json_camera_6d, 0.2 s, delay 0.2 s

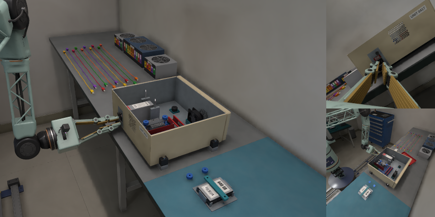R -208 59 1172, 87 -22 45, 34 92 -20, 13. Base. Camera 1512, 5 -85 -52
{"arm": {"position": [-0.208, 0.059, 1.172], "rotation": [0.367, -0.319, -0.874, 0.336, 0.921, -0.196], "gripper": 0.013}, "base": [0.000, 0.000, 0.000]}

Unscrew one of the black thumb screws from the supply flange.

{"arm": {"position": [-0.211, 0.054, 1.176], "rotation": [0.089, -0.809, -0.581, 0.488, 0.544, -0.683], "gripper": 0.007}, "base": [0.000, 0.000, 0.000]}
